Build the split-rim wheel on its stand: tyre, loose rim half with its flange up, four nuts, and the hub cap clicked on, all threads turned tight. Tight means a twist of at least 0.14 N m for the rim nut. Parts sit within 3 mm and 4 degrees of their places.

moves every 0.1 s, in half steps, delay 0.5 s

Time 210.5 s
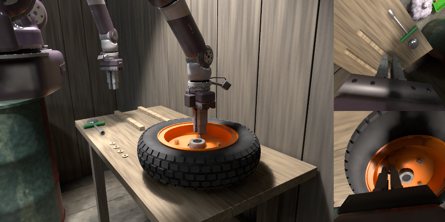C515 R524571442500600499545499411012e488462412 L437551542500600500409500542013e421435508

R499502499
R499506499500508500500
R499506499500548500500
R499502499500594500500
R499502499501616499500
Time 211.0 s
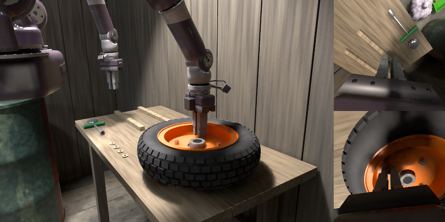C515 R524573442500600499545499411012e488464412 L437551542500600500409500542013e421435508

R499502499500618497500
R499502499499620499500
R499502499500620500500
R499502499500620500500
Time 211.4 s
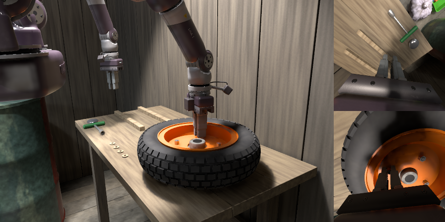C515 R524573442499600499511499401012e489465412 L436551542500600500409500542013e421435508

R499502499499622499500
R499502499499622499500
R499502499499620499500
R499502499500620500500
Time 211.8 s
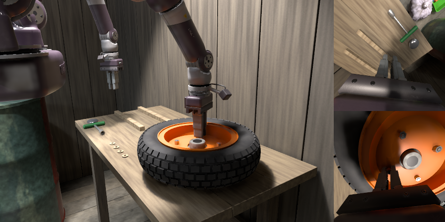C515 R524573442500600500431500427012e489465412 L436551542500600500409500542013e421435508

R499502499501620499500
R499502499500620497500
R499502499499620499500
R499502499500622500500
